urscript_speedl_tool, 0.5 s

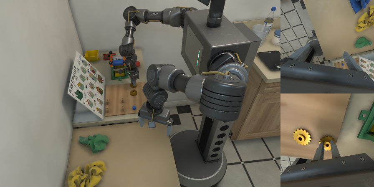R -107 1037 1161, 0 100 0, -48 0 88, 22. L 22 745 545, -1 100 0, -92 0 40, 110. Base. Camera 1059, -4 70 71, 100 6 0

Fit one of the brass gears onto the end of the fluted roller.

speedl(in_tool([-0.039, 0.018, -0.064, 0.13, 0.24, 0.00]), a=5) # right
rq_move(254) # right
speedl(in_tool([0.000, 0.000, 0.000, 0.00, 0.00, 0.00]), a=5) # left
rq_move(0) # left
set_base([0.000, 0.000, 0.000])
